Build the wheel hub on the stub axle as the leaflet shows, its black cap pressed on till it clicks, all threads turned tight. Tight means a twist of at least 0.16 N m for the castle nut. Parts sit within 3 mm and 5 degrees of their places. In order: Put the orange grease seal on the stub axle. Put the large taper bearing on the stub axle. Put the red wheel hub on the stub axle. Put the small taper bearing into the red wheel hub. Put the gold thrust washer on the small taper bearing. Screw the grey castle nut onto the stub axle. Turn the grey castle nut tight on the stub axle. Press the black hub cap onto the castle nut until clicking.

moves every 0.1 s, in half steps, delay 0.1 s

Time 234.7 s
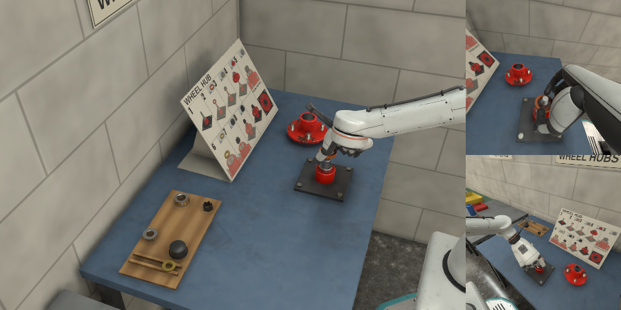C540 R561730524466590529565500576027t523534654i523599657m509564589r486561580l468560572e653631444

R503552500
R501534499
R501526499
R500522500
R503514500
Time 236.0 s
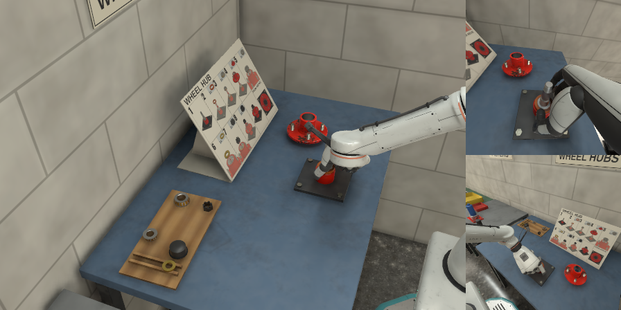C540 R561739523466590529565500576029t523532654i524600656m509564589r486561580l468560572e649632446

R500430500t499498502m500498506r500499502l501497503
R500412500m500497510r500497509l500498504
R500408500t500501500m500498511r500499507l501497508
R500414500t501501500m500500509r500499504l501500505
R500434500m500501506r500500503l501500503
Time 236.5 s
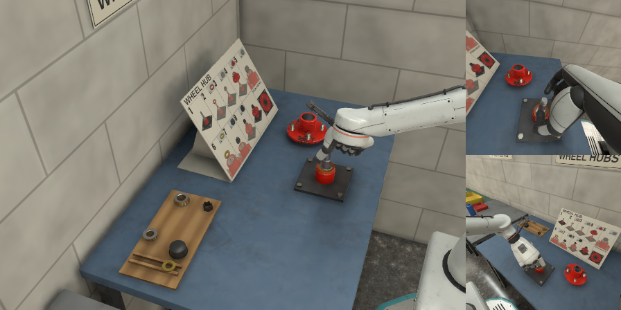C540 R561716523466590529565500576031t522530656i523602658m509561601r486559587l469556580e658632442

R500454503l500500502
R500478503m500500502r500500503l500500502
Rr500500503l500500502
Rr500500503l501500502
Rr500499502
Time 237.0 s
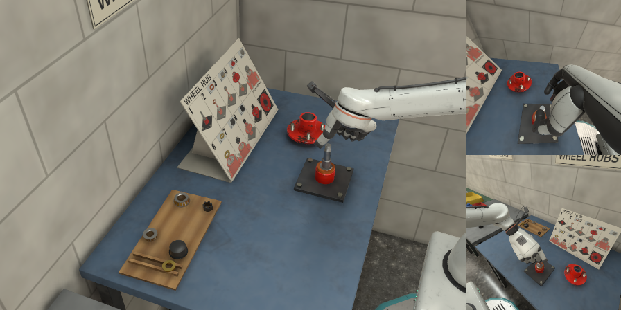C540 R561710524466590529565500576030t523530656i523602658m509562605r486558592l469557582e659632442

R499496499t499499503i499502504r500499502l501499501
R489484499500498500500l500499501
R474474501500496500500
R448482501499490499500t500499502
R421496501499484499500
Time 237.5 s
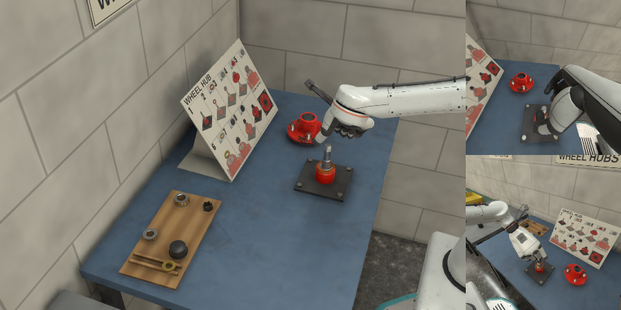C540 R557706523466590528563500577033t522529659i522604662m509562605r486557594l469555584e655632443

R404504500499482501500
R398504497499480501500
R396506494499478501500
R396510494499478501500
R396514491500478503500
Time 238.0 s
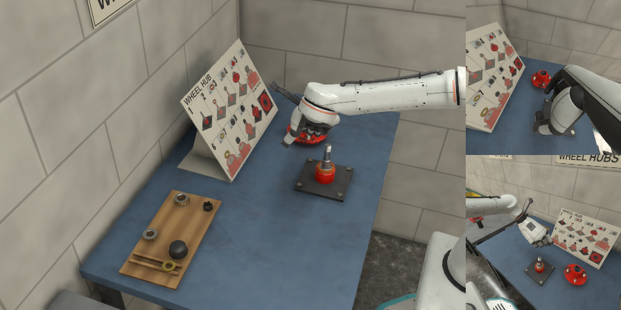C540 R530708522463591520549501587033t522529661i522604662m509562605r486557594l469555584e637633449

R396516488500480503500
R399518486500480503500
R399520483500478503500
R402522480500478503500
R403526479500478503500
